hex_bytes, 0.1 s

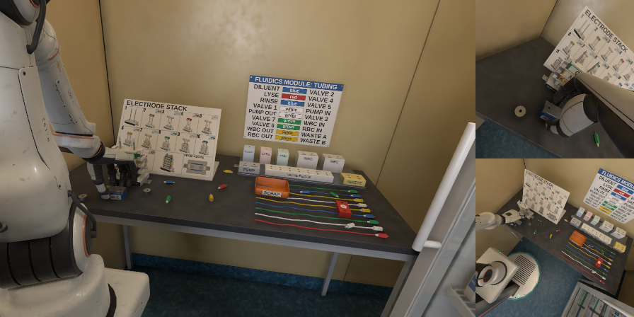R -390 472 748, 1 100 6, 9 -6 99, 40, tips 19 41 178, 31 101 182, 5 103 182, -18 117 173, -39 120 155. Base. Camera 500, 3 39 92, 100 -9 0

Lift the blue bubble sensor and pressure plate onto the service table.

8058087B8800800800A698067D28027FB8177F88008177F3800831800806827800800800800
